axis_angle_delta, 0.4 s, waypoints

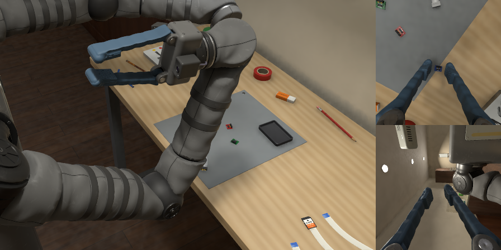R 241 -192 465, -98 -8 16, -17 14 -98, 26. L 666 160 43, -13 -8 -99, -50 87 0, 30. Camera 110 -704 799, 36 66 -66, 89 -46 3

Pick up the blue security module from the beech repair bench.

right position: 0.0 0.1 0.0; rotation: -0.31 -0.03 -0.95 0.3
left position: -0.1 0.3 -3.1; rotation: 0.27 -0.95 0.13 0.2; gripper: 2.5
